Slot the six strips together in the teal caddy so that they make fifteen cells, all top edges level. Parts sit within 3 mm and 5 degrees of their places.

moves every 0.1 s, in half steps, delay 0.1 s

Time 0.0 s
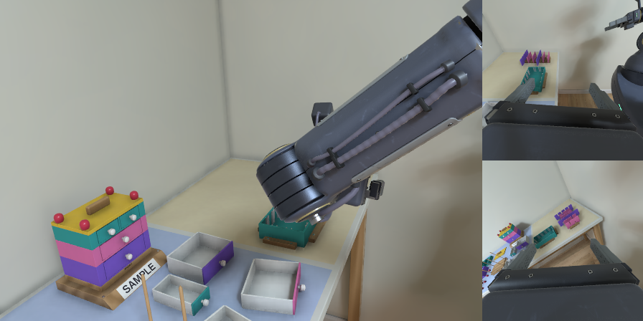C520 R645560457424537553565539565110e691495361 L536560388544535583587508451110e562489312

hold
B504498504
B513491516
R499500502 L499500502 B526483531
B538476544
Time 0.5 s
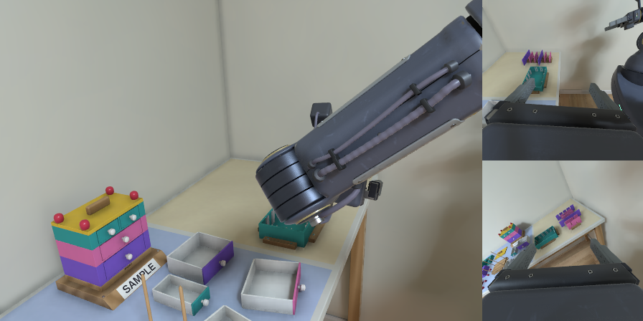C520 R637559465421537549561539569110e689496368 L531560389538535585590508456110e562489314

B546471553
B550469558
B551469559
B546472554
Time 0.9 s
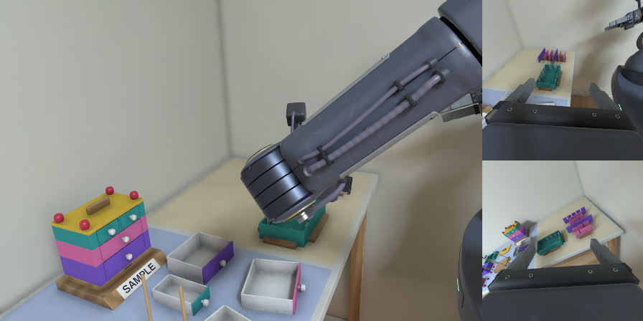C520 R609560486414537535548539578110e677495398 L518560394524536590596508472110e561489324

B537476545
B527482533
B513492516
hold
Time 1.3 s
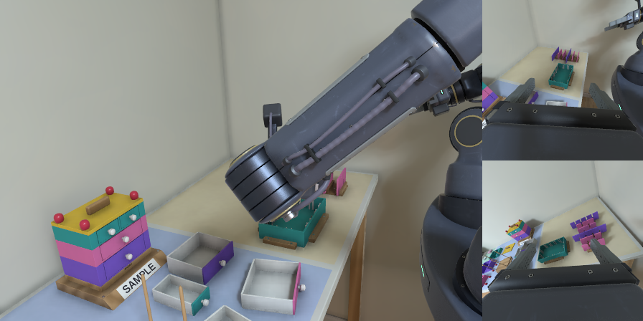C520 R595560494411537527542539582110e668496414 L511560395517536592598508479110e560488329

hold
hold
hold
hold
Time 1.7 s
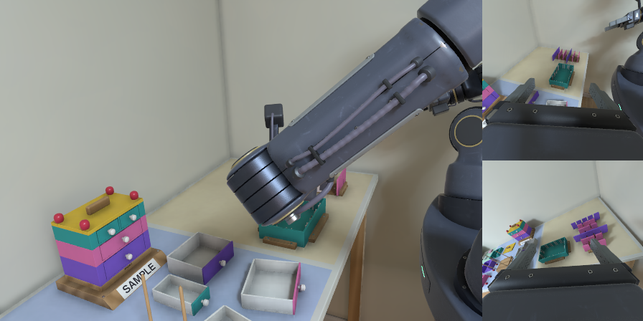C520 R596559493411537528542539582110e668496414 L512560394517535592598508479110e560489329

hold
R502500501
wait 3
R502504501 L502504501
R502514501e500514500 L502512501e500514500
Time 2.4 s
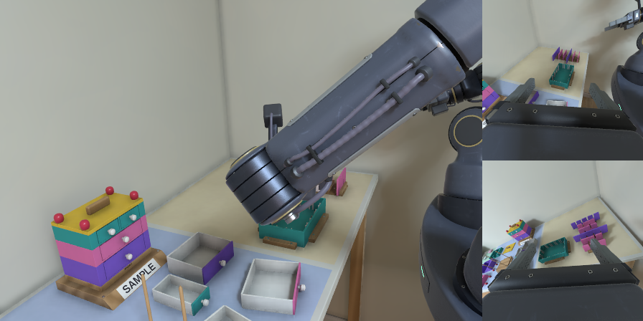C520 R596560493411537528542539582110e669495415 L512560394517535592598508479110e560489329

R500526500e499530498 L500526500e502528501
R500538500e499542498 L500538500e502540501
R500546500e503542505 L500546500e496544499
R502556501e505540512 L502554501e492546500
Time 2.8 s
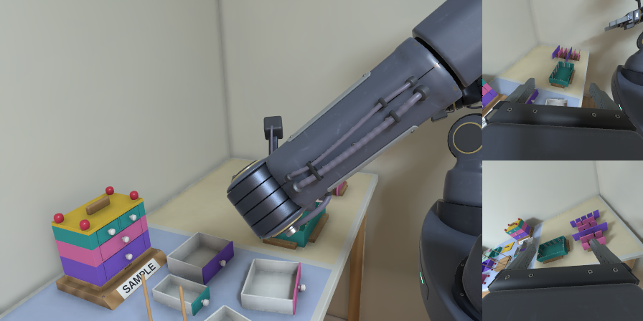C520 R595568493411537528542539582110e669503415 L512568394517535592598508479110e560496329

R502550501e504540509 L502550501e496544501
R502544501e501542502 L502544501e498542499
R500538500e499542498 L502538501e502542501
R500540500e499542498 L502538501e502542501
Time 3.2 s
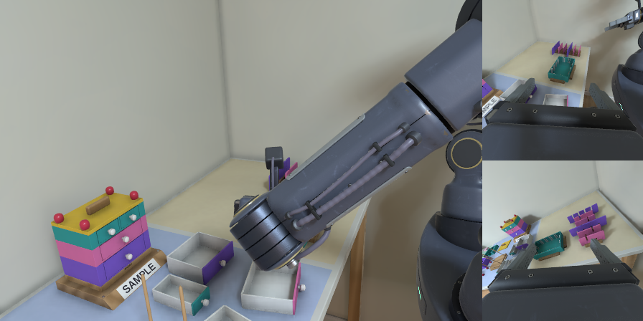C520 R596577493411537528542539582110e669511416 L512578394517535592598508479110e559505329

R502542501e500542500 L500540500e500542500
R502540501e499542498 L500540500e500542500
R500540500e499542498 L502540501e502542501
R500542500e500542500 L502540501e500542500
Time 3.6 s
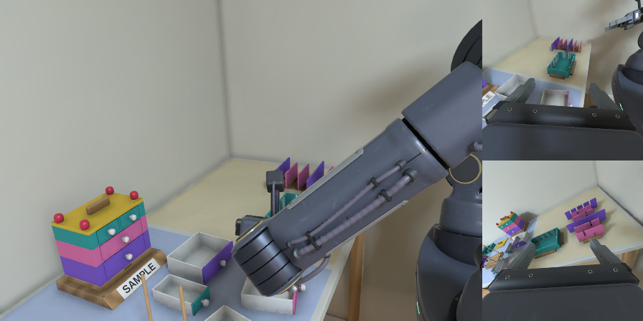C520 R595586493411537528542539582110e669520416 L512587394517535592598508479110e559514329

R502542501e500544500 L502542501e500544500
R502542501e500542500 L500542500e500544500
R502542501e500544500 L500542500e500544500
R500542500e500542500 L500542500e500542500
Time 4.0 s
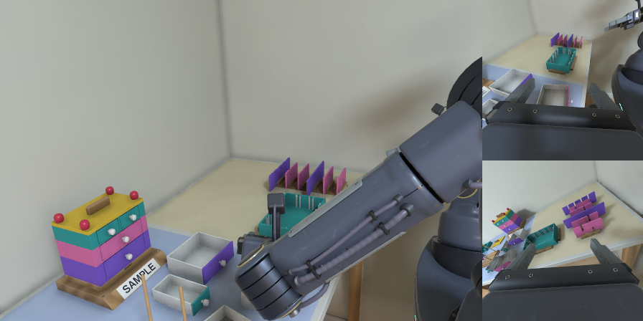C520 R596595493411537528542539582110e669529416 L512596394517535592598508479110e559523329

R500536500e497542495 L502536501e504540499
R500526500e493542486 L502524501e511536499
R502512501
L500502500
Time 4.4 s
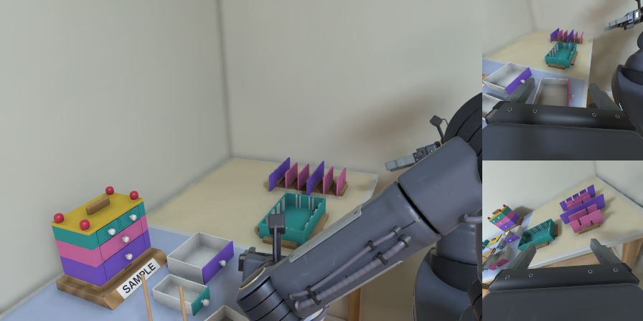C520 R595601493411537528542539582110e668537414 L512601394517535592598508479110e560530329

hold
hold
hold
R495502505503492495493
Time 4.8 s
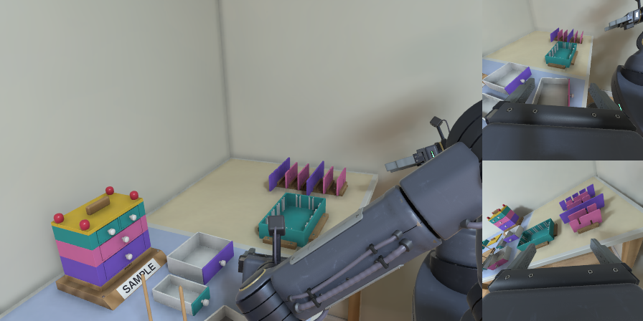C520 R596601493411537528542539582110e668537414 L512601394517535592598508479110e560530329

R489502511507482487485
R482502520510470478500
R479502525513464473488
R474504526514462471500
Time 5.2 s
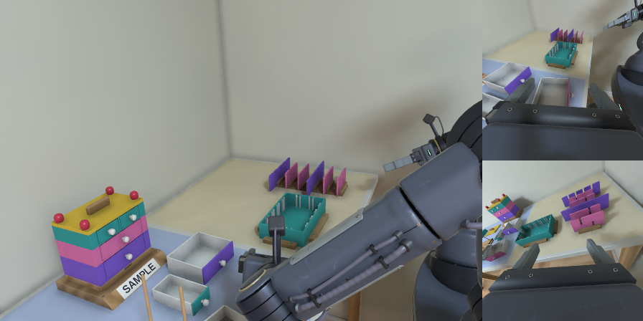C520 R593601496413546516533530590089e667531427 L512601394517535592598508479110e560530329

R474504526514462471492
R472502528516460471500
R471502530516460471493
R470502529516462469500
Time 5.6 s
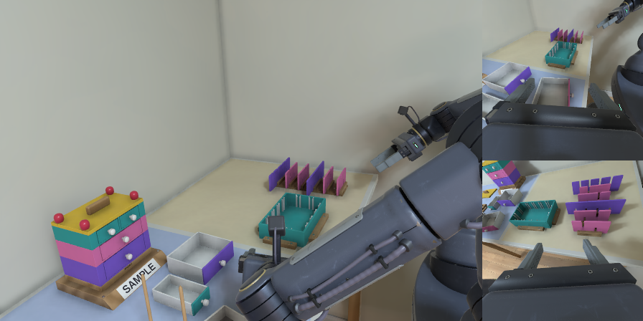C520 R586602502424565497507513599073e661526443 L512601394517535592598508479110e560530329

R469504531516462469492
R467502531516464469500
R467502533516464469493
R464500534518464470500
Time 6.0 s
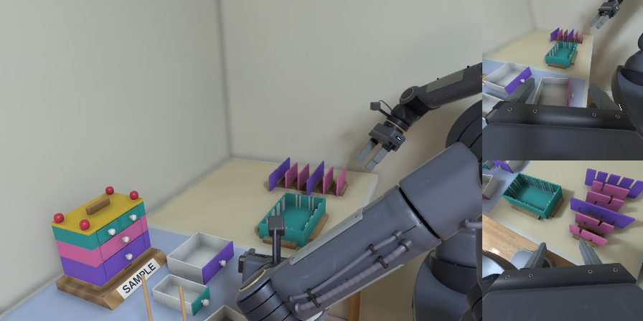C520 R580602508441580488485504599059e652524457 L511601394517535592598508479110e560530329

R461500537518464470492
R459500539520466470500
R457500538521466468493
R452500539521466468500
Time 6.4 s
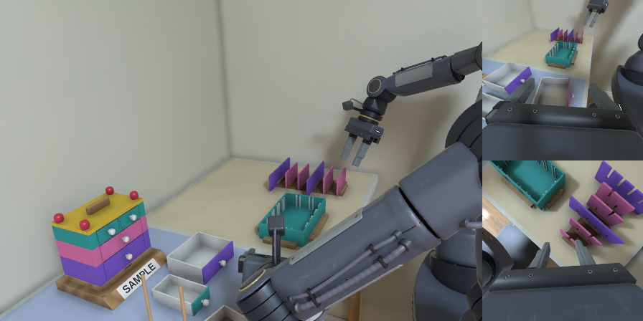C520 R570603517467594488457496590043e642524471 L511601394517536592598508479110e560530329

R450498541523468469493
R448498542525470469500
R445496543525470467492
R441496544527470468500
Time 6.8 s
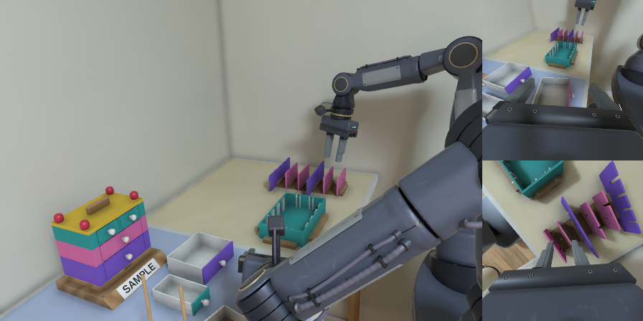C520 R560602525489599498439495579030e627528483 L511601394517536592598508479110e560530329

R436496547529470468493
R432496546531472469500
R430494548533474469500
R423492550535474470500
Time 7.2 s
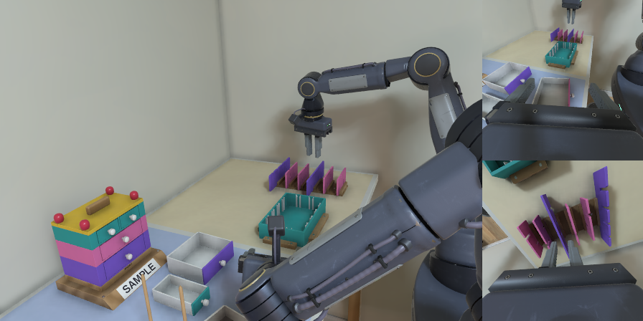C520 R544602536513597521421497561021e607535490 L511601394517536592598508479110e560530329

R423494548534476472500
R421508548536478474500
R429524543533482478500
R453536529523488485500
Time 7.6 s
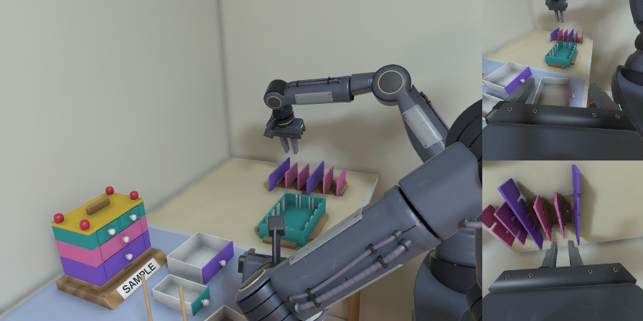C520 R528603546525585546412500548021e586546489 L511601394517536592598508479110e560530329

R477538515512494495500
R497522505504498499500
R502510501
hold
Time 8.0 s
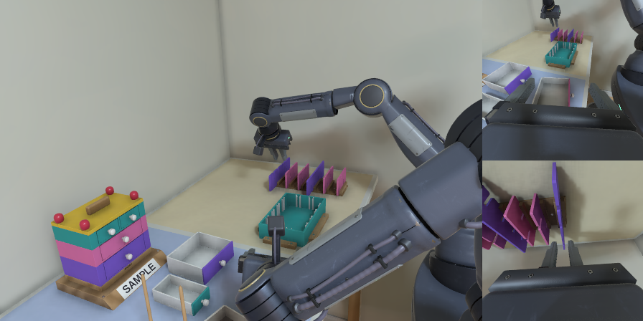C520 R525608548527582551411501546021e581549489 L512601394517535592598508479110e560530329

hold
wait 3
R504496499
hold
hold
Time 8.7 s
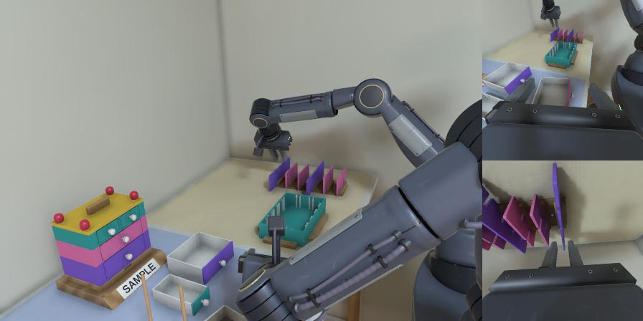C520 R525608548527582551411500546021e582548489 L511601394517535592598508479110e560530329

hold
R502512499
R501524498501498502500
R501534498
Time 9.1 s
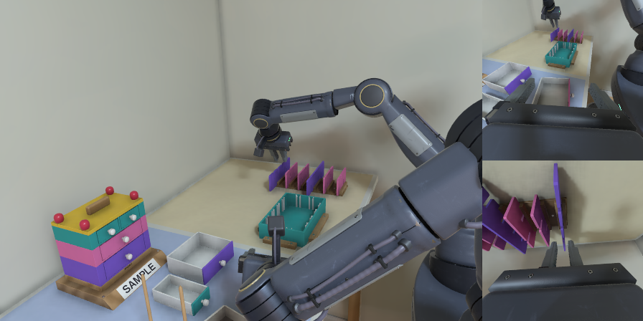C520 R525611547526582552411500545021e582549489 L511601394517535592598508479110e560530329

R502534499
R502532499
R502526499500500500479
R501516498
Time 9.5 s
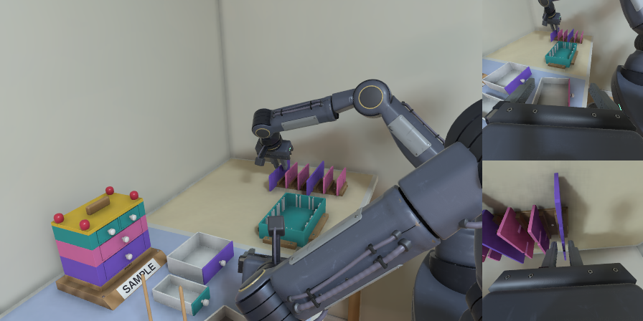C520 R525618547526582552411499545021e581550489 L511601394517535592598508479110e560530329

hold
R502498501
hold
hold
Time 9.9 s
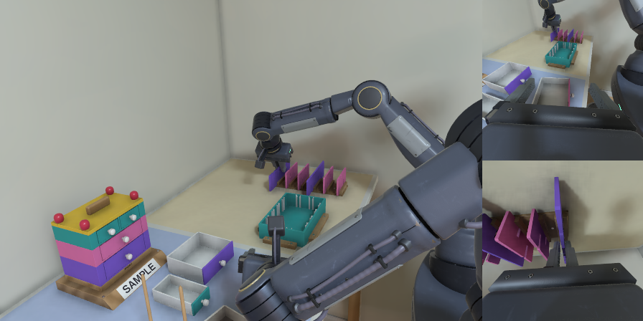C520 R525618547525582552411499545005e581550490 L511601394517535592598508479110e560530329

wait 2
R502494499
R502472499
R503446497
R501426480e511484490
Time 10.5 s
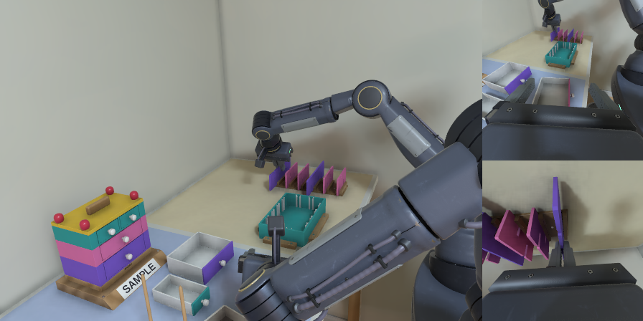C520 R525613547526582552411500545004e582549489 L511601394517535592598508479110e560530329

R501420459
R499438425
R499462401
R498484384
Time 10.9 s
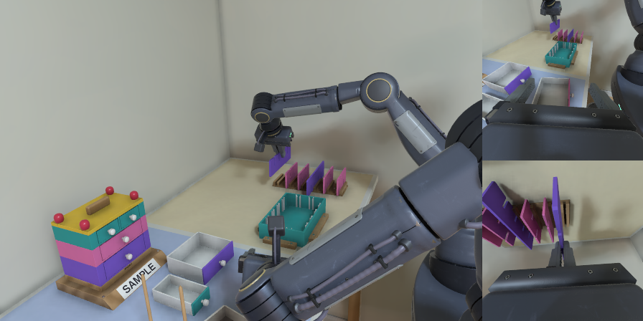C520 R525602536525582552411499545004e585542483 L512601394517535592598508479110e560530329

R500494376
R499500371
R500502376e494488467
R498502373
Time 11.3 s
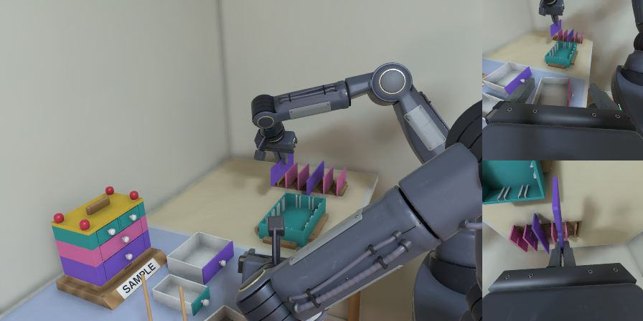C520 R524600507525581552411499545004e586537475 L511601394517535592598508479110e560530329

R497502377
R499506380
R501514395
R501524424
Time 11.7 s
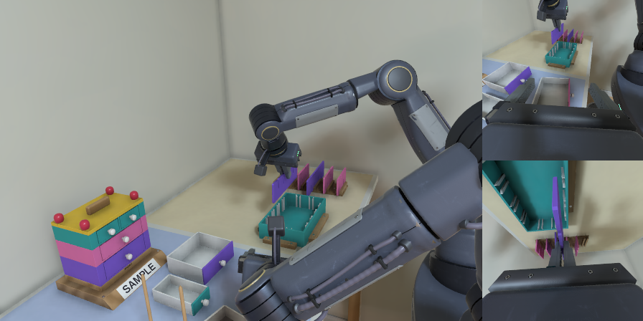C520 R524602485525581552411499545004e584536467 L511601394517535592598508479110e560530329

R501528457
R501520482
hold
hold
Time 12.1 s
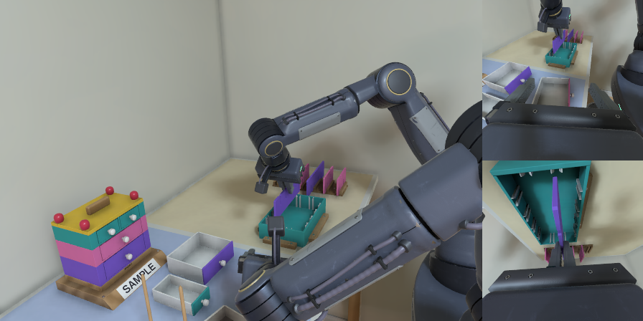C520 R523606477526581552411500545004e582537464 L511601394517535592598508479110e560530329

hold
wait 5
R499512502
R499524504498500499500
R501532504
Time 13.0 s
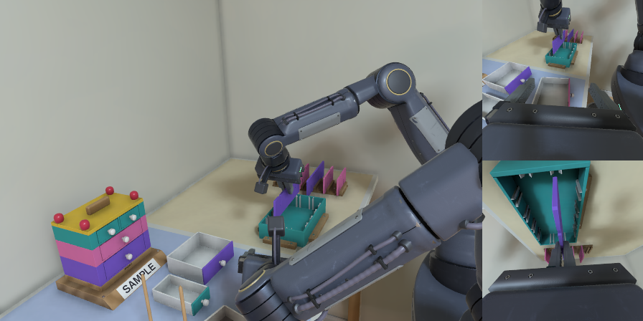C520 R523608477526582552411500545004e581538465 L511601394517535592598508479110e560530329

R503534503
R502536501
R502540501e483514508
R501538502
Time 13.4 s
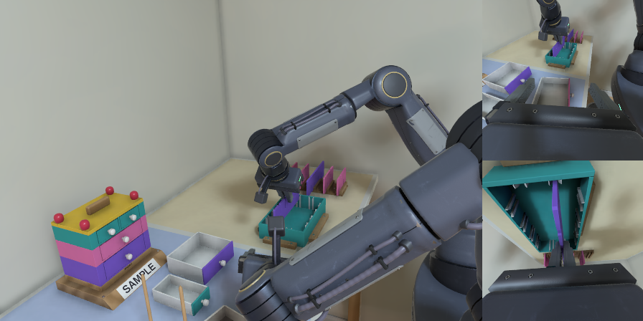C520 R523615477526582551411500545004e578539465 L511601394517535592598508479110e560530329

R501532502500500500500
R504520501
hold
hold
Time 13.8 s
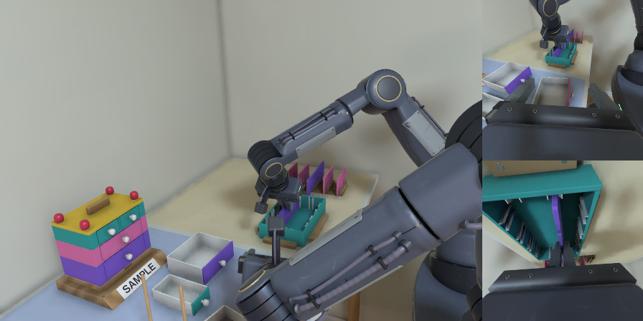C520 R523619477526581552411500545004e577540466 L511601394517535592598508479110e560530329

hold
hold
R501504502498500499517
hold
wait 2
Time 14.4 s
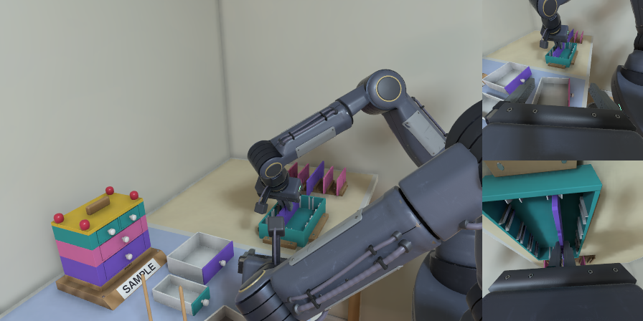C520 R523620477527581552411501545017e577541466 L511601394517535592598508479110e560530329

hold
hold
R502484499
R502458499
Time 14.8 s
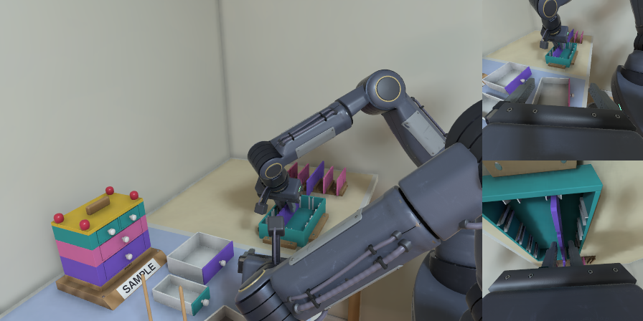C520 R523619477527582551411501545021e577540466 L511601394517535592598508479110e560530329

R517440513
R545440541
R571454566498500501500
R586476581
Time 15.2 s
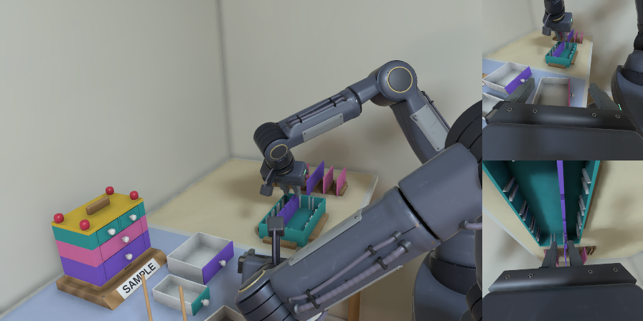C520 R531608485526582551411500545021e588534469 L511601394517535592598508479110e560530329

R592494584498500501500
R593500587498502501500
R594498589498502501500
R596498590498500501500
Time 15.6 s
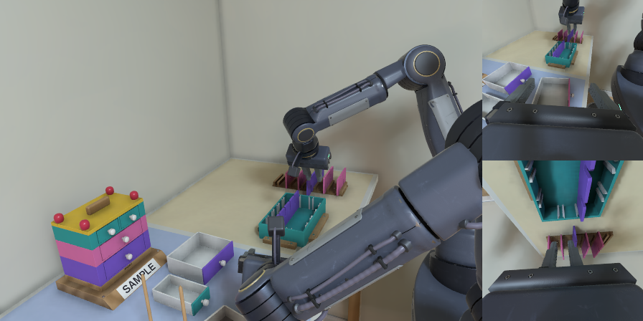C520 R550607503525583549411500545021e608528476 L511601394517535592598508479110e560530329

R592500582498500501500
R588504581
R573510567
R550518544498500501500
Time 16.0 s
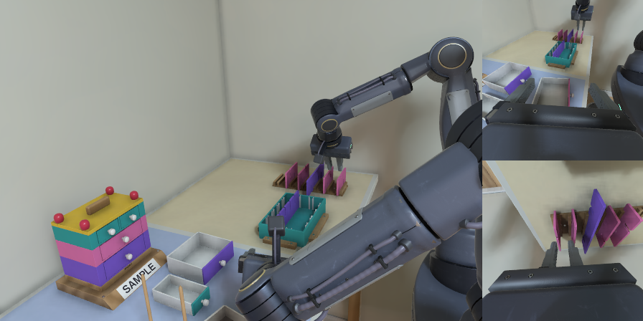C520 R569609520524584548411500545021e623526477 L512601394517535592598508479110e560530329

R529516524
R512508509500500500500
hold
hold
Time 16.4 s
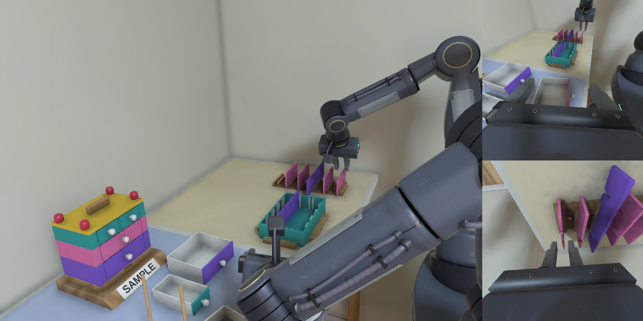C520 R571611522524585547411500545021e625526477 L511601394517535592598508479110e560530329

hold
hold
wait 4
R501516498
R501532498
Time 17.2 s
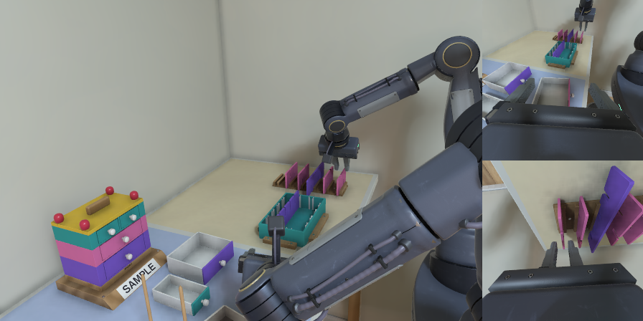C520 R571612522524585547411500545021e624526478 L512601394517535592598508479110e560530329

R501538498
R501532498500500500479
R502518499
hold
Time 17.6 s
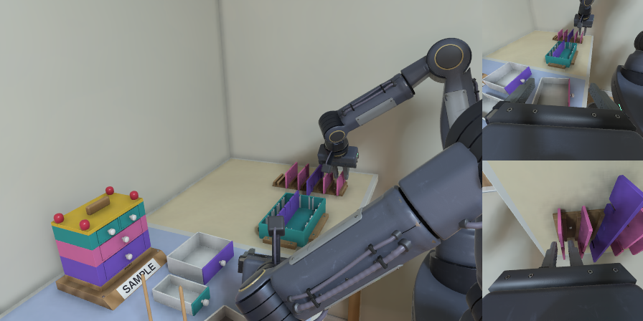C520 R571618522524585547411500545013e621527479 L511601394517535592598508479110e560530329

hold
hold
hold
R500494500
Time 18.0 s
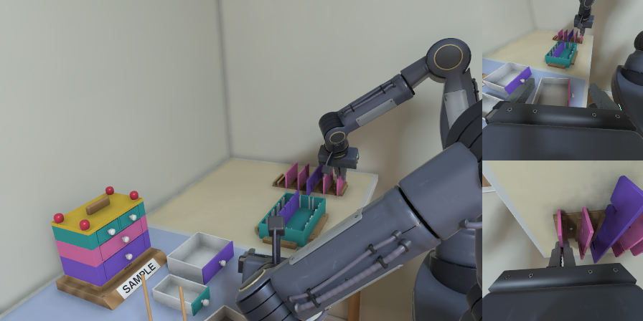C520 R571618522524585547411500545004e621527479 L511601394517535592598508479110e560530329

R500470500
R499442498500498500500
R490420485499488502500
R475416469500476500500
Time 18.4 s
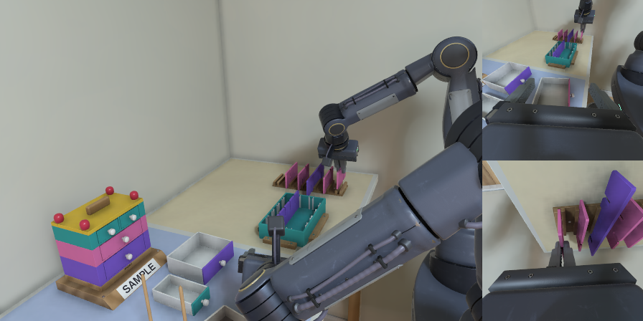C520 R570608521522585548409500542004e626526477 L511601394517535592598508479110e560530329

R457440449502462501500
R444472438502452501500
R440492430500448500500
R437498425500444500500
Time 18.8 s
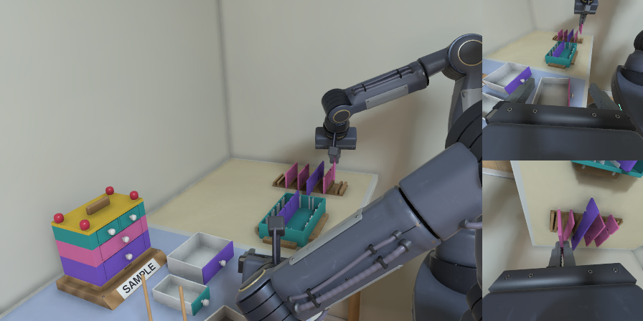C520 R559600509506584553401500512004e629525475 L511601394517535592598508479110e560530329

R437500424500444500500
R437502425500446500500
R437502425498446499500
R437500424498444499500
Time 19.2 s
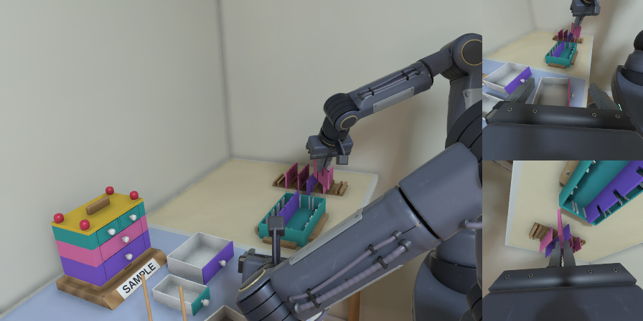C520 R544600491483585551405501468004e627525474 L511601394517535592598508479110e560530329

R439500424499446502500
R438500422499444502500
R440500422500444500500
R440500422500444500500
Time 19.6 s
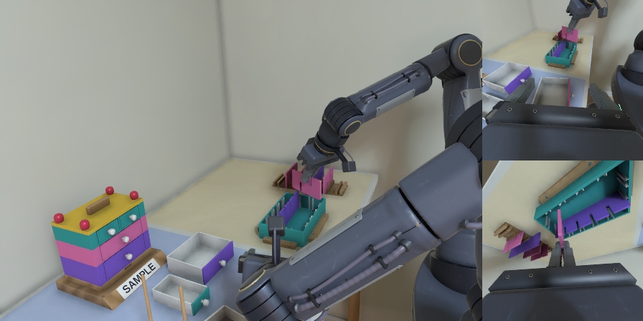C520 R532601477466585542423500437004e623525474 L511601394517535592598508479110e560530329

R442502423499446502500e467506506
R445502426499450502500
R459508444500460500500
R473512460498472499500
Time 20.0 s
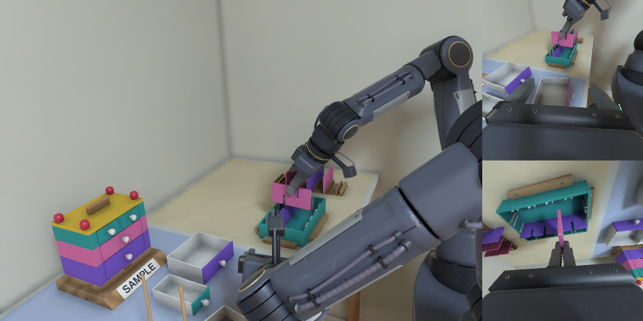C520 R520602461454585526452501412004e616526475 L511601394517535592598508479110e560530329

R486508482
R497502495499496502500
hold
hold
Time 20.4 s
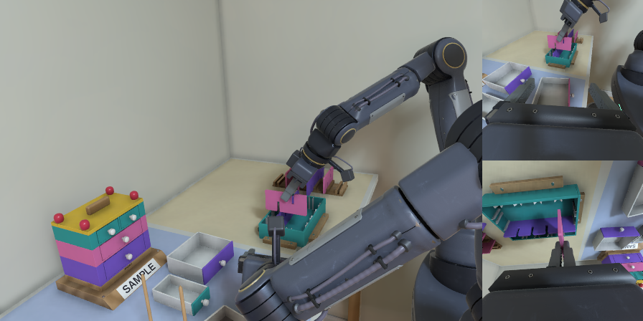C520 R519603460452584524455500411004e615526475 L511601394517535592598508479110e560530329

R502498501
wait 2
R502510501
R502522501
R502530501
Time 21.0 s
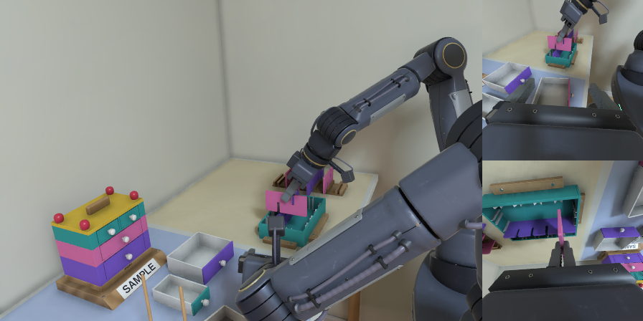C520 R519606460452584524455500411004e614526475 L511601394517535592598508479110e560530329

R504530501
R504536501
R502544501
R502544501
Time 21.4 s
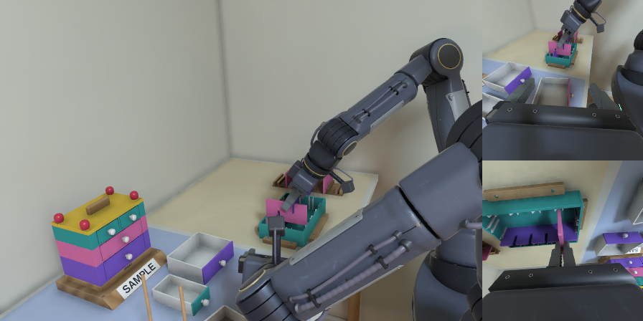C520 R519613460452584525455500411004e611527475 L511601394517535592598508479110e560530329

R502540501
R502536501 L502498501
R502528501
R502518501
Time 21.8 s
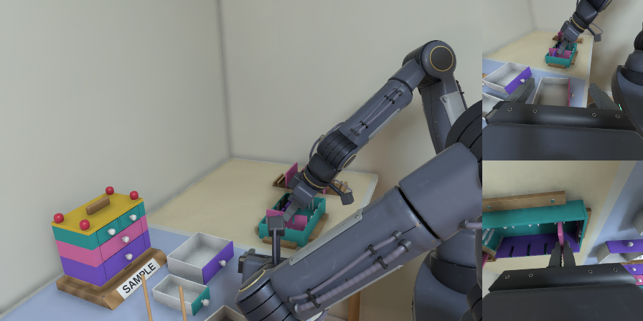C520 R519619460452584524455500411004e607528474 L511601394517535592598508479110e560530329

hold
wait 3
R502506501499500498517
hold
hold
